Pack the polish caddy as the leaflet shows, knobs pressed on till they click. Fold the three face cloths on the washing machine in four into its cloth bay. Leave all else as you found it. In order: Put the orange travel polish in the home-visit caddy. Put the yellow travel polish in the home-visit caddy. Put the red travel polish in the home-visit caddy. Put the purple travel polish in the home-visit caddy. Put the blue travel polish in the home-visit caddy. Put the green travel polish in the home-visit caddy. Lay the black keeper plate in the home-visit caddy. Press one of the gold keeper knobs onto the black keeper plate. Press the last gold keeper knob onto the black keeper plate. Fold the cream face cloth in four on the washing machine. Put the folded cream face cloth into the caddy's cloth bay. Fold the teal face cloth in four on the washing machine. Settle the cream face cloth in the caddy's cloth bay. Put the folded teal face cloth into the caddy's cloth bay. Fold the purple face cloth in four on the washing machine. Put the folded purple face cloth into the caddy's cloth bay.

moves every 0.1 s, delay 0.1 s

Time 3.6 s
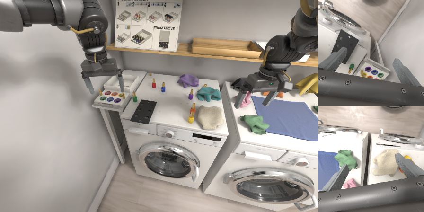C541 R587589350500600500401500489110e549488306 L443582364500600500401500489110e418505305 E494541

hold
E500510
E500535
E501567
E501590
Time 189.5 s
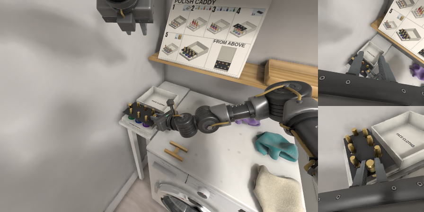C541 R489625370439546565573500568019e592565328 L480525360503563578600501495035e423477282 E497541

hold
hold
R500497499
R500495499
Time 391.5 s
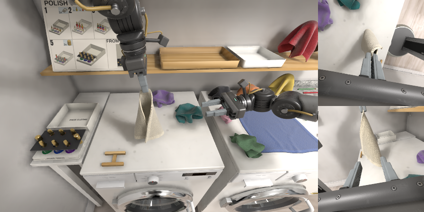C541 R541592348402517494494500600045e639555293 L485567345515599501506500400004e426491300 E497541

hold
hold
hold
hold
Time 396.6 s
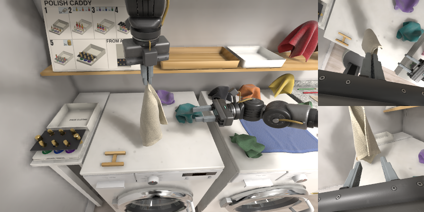C541 R531599347401515502502500600045e637560296 L487558342495599514594500534004e440484291 E497541

R483511498500503501500 L500497499500490500500
R484510498500503501500 L500498499500491500500
R486509499500503501500 L500499499500491500500
R488508499500503501500 L500499499500493500500
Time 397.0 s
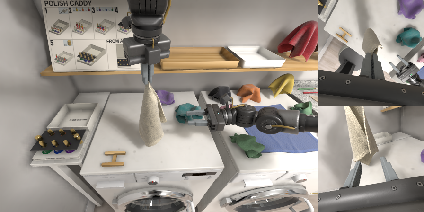C541 R525603346401513506506500600045e634564299 L487557342493599513588500547004e442484290 E497541

R490507499500503500500 L500499499500494500500
R492506498500502500500 L500499499500495500500e504498496
R494504499 Le504496495
R496502499500501501500 L500499500500498500500
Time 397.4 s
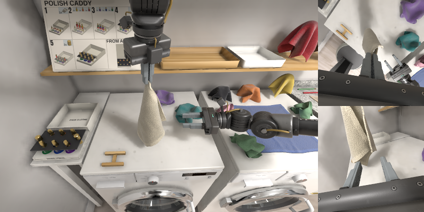C541 R521606346401513510510500600045e633566300 L487556341492599513584500555004e444484290 E497541

hold
hold
R500500500
hold
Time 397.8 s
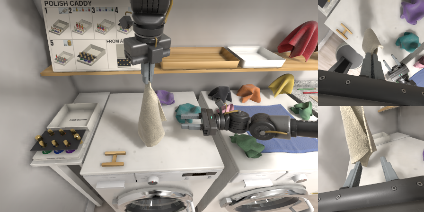C541 R520607345401512511511501599045e632567301 L487556341492599512583500556004e444483289 E497541

hold
hold
hold
hold
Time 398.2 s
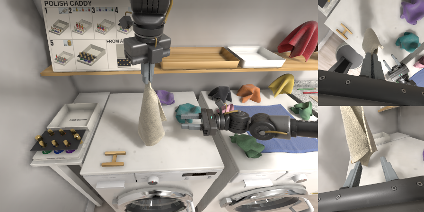C541 R520607345401512511511501599045e632568301 L487556341492599512583500556004e444483289 E497541

hold
hold
hold
hold
hold
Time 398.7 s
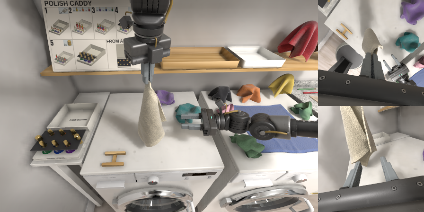C541 R520607345401512511511501599045e632568301 L487556341492599512583500556004e444483289 E497541

hold
hold
hold
hold
R496500501
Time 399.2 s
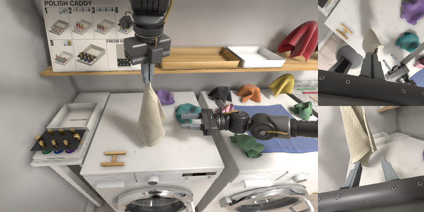C541 R520607345401512511511501599045e632567301 L487556341492599513583500556004e444483289 E497541

R491500502500500500496
R483499503
R477499505500500499492
R472498506e481500519
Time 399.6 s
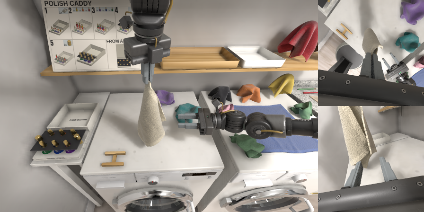C541 R515607346401512511511500599037e630568303 L487556341492599513583500556004e444483289 E497541

R469498507500500500496e479501520
R470498506e479501519
R473499506
R480499504
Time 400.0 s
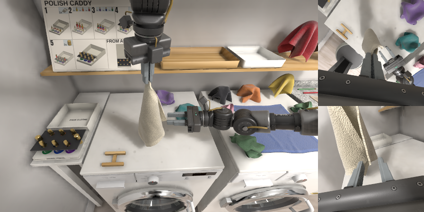C541 R504606349401512510510500599033e622568310 L487556341492599513583500556004e445483289 E497541

R486499502
R494499501
hold
hold
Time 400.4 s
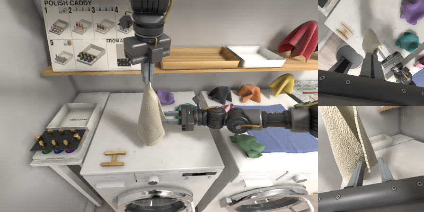C541 R499606350401512510510501599033e618569314 L487556341492599512583500556004e445483289 E497541

R500500500500500500488
hold
hold
hold
R500500500500500500490
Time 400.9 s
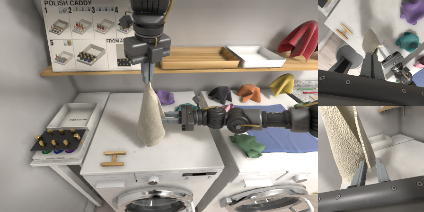C541 R499606350401512510510501599021e618569314 L487556341492599512583500556004e445483289 E497541

hold
R500500500500500500489
hold
hold
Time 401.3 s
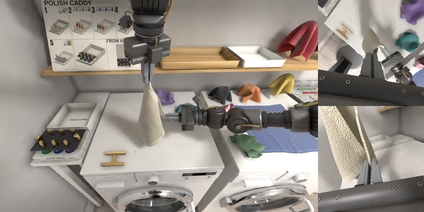C541 R499606350401512510510501599003e618569314 L487556341492599512583500556004e445483289 E497541

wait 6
R500499500501500499500 L499500500501501500500
R500498501501500498500 L498501501501502500500
R501498501500500497500 L498501501501504500500
R501498502500499497500 L497502501501505500500
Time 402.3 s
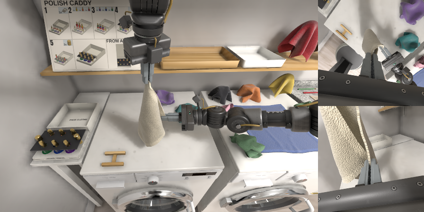C541 R499606350401513510511500599003e617568314 L487556341492599513584499555004e444483289 E497541

R501497502500499496500 L497502502501506500500
R501496503500498495500 L497503503501507499500
R502495504500498495500 L496503504501508499500
R502495505501498494500 L495504504502510499500
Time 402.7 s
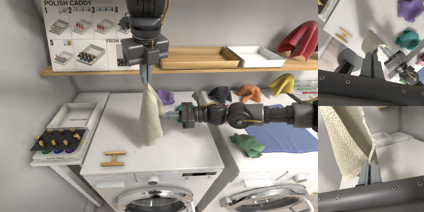C541 R499604351402518509509499600003e617565314 L486557342493599515588499547004e441483290 E497541

R502495504501498493500 L495504505502511499500
R503494504501498492500 L494505505502513499500
R503493505500498491500 L494505505503514499500
R503493506500497491500 L493505506503515499500e484498500
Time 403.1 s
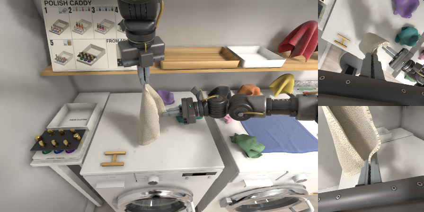C541 R500602353404527507506497600003e617558315 L484559344497598518594497534004e437483290 E497541

R503492506501497491500 L494505506503516499500e484499500
R504492507501497490500 L493506506503516499500e483501501
R505491507501497489500 L493507506503517498500e482503502
R505491507501497489500 L492507506503517498500
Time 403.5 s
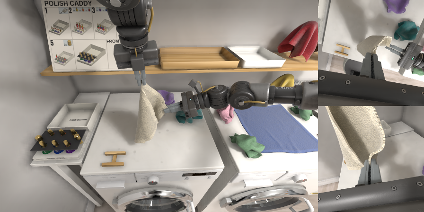C541 R502600356408539504502496600003e615550316 L481562347502597522599494513004e430483291 E497541

R504491507501497489500 L492507507503518498500
R505490508501497488500 L492507507503519499500
R505490508501496488500 L492507507503519499500
R506490509501496488500 L492507507504519499500
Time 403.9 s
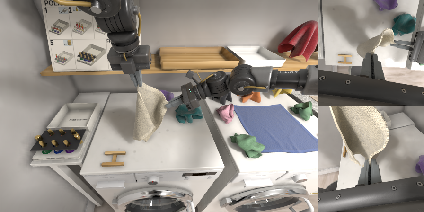C541 R504596359415552501498495600003e611539318 L478564349510596525599492488004e423484292 E497541

R506491508500496488500 L492507507504519498500
R505490508501497488500 L492507506503520498500
R505489508501497488500 L492507507503520498500
R506489509501496488500 L492507507504520499500
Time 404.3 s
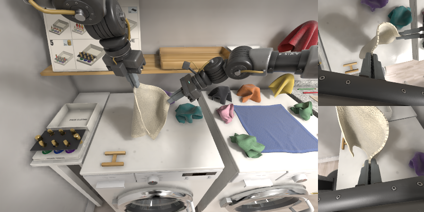C541 R506592362424565497492495600003e604529318 L475567352519595525592492463004e415487293 E497541

R506490508501496488500 L492507506504519499500
R506490508501496488500 L492507506503519499500
R506490508501497488500 L492507506503518499500e488506502
R506490508501497489500 L492507506503518499500
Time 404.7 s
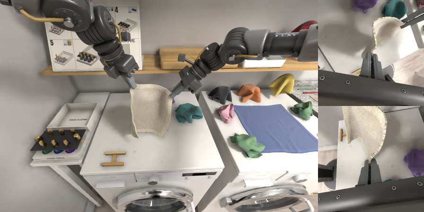C541 R509588365436577495486495599003e596519319 L472570355527593524579493439004e408490294 E497541

R505491507501497489500 L493506505503517498500e486510505
R505491507501497490500 L494506505503517498500e484515508
R505491507501497490500 L493506505503516499500e486513507
R505492507500497491500 L493506504503515499500
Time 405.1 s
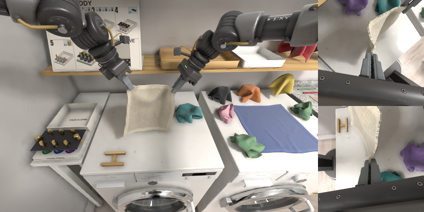C541 R511584369448585494482496598003e586512318 L469573357534592520562494422004e403494296 E497541

R505492506500497491500 L494505504502514499500
R505493505501497492500 L495504504502513499500e493510504
R505493505501498492500 L495504504502512499500e492512506
R504494505501498493500e482496500 L495504503502511499500e493510505
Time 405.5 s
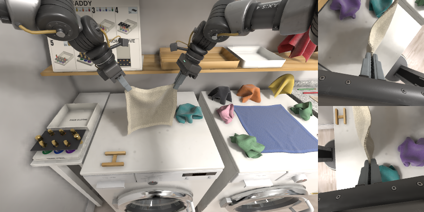C541 R513581371459591492478498597003e576506317 L467575359538591516546497411004e399498298 E497541

R503494505500498494500 L496504503502510500500e496506503
R503496503500498495500 L496504502502509500500
R503495503500499495500 L497503501501508500500
R502496502500499496500 L498501501501506499500
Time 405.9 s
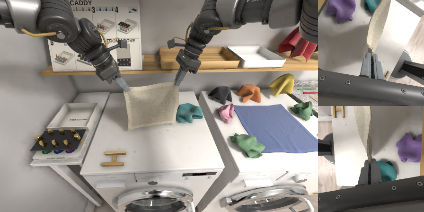C541 R514579373467594492475499597003e570504317 L465577360541590513533499406004e397501299 E497541

R501497502501499497500 L498501501501504500500
R501498501 L498501501501503500500
R501499500500499499500
hold
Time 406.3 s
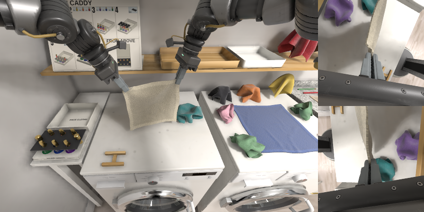C541 R515578374471595493474500597003e566503317 L464577361542590512527500404004e397502300 E497541

R501500500 L500500500500501500500
hold
hold
hold
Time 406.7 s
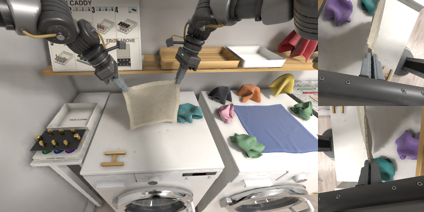C541 R515578374472596492474500597003e565503317 L464577361542590511526500403004e397502300 E497541

hold
hold
hold
hold
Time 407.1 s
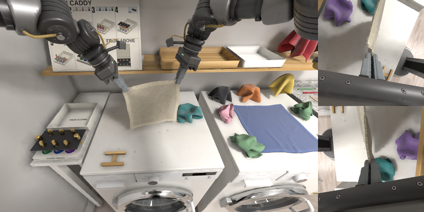C541 R515578374472596492474500597003e565503317 L464577361542590511526500403004e397502300 E497541

hold
hold
hold
hold
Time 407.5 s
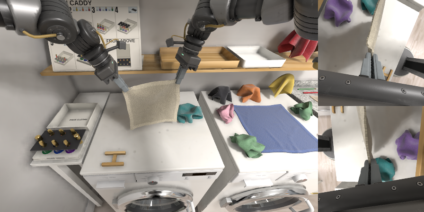C541 R515578374472596492474500597003e565503317 L464577361542590511526500403004e397502300 E497541

hold
hold
hold
hold
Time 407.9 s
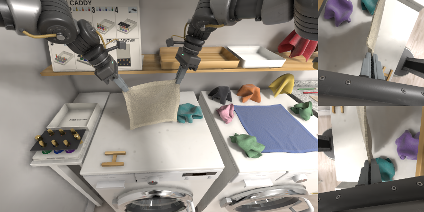C541 R515578374472596492474500597003e565503317 L464577361542590511526500403004e397502300 E497541

hold
R501505496 L501501495
R502509492e512506503 L502502491
R503512488e517508504 L503505488
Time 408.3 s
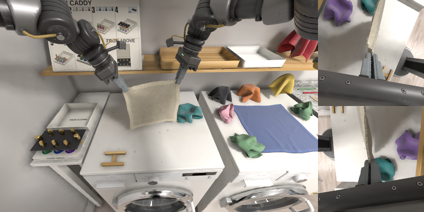C541 R515578374472596492474500597003e566503317 L464578360542590511526500403004e397502300 E497541

R504511487e517507503 L503508488
R505511487 L503511487
R504511486 L503512486
R504513485 L504513484
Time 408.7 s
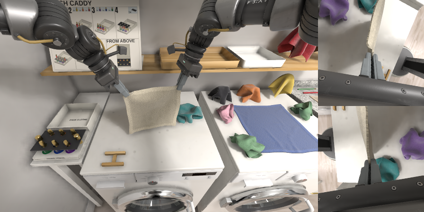C541 R517583369472596492474500597003e572506318 L465581356542590511526500403004e394502299 E497541

R505515483 L504514483
R505516481501500500500 L505516481501500500500
R506517480502500501500 L505518480
R506519479502500501500 L505519479502501501500
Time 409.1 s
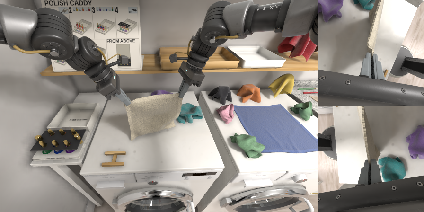C541 R519589363472596493474500597003e580507317 L467586349542590512526500403004e392504299 E497541

R506520479 L505519478502501501500
R506521478501500500500 L505520478502500501500
R506520478502500500500 L505521478502500500500e500504503
R506519478 L505520478
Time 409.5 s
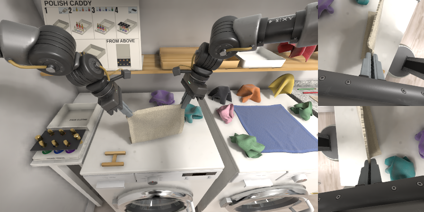C541 R521597354471596495474497597003e588511317 L469594341541590514526503403004e391506300 E497541

R506518479501499501500 L505518478
R505517480 L505517480
R505517480 L505517480
R505516481 L505517481
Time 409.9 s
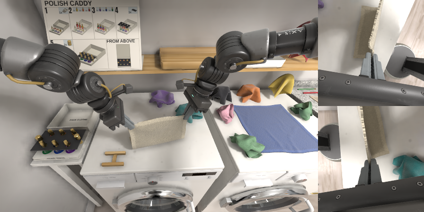C541 R523604346470595497474495596003e595514317 L471602332542590515526504403004e391509302 E497541

R505516481 L505516481
R505516480 L505515480
R505516480e506505500 L505515480
R505515481 L505515481
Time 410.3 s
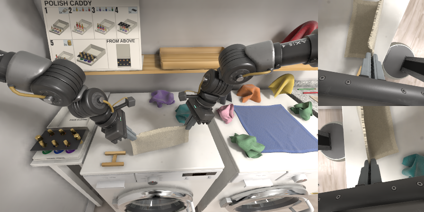C541 R525611338470595497474495596003e598517317 L473608325542590515526504403004e393512305 E497541

R505514482 L505515482
R505514482 L505514482e512504507
R505514482 L505514481e514505508
R505514482 L505513482
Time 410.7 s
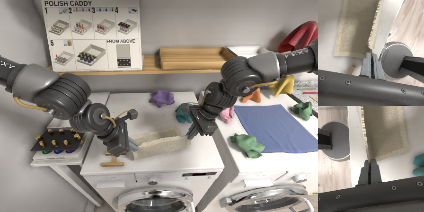C541 R527617331470595497474495596003e601520317 L475615317542590515526504403004e396515308 E497541

R505512483 L504513483
R503508489 L502509489
R501503495
hold
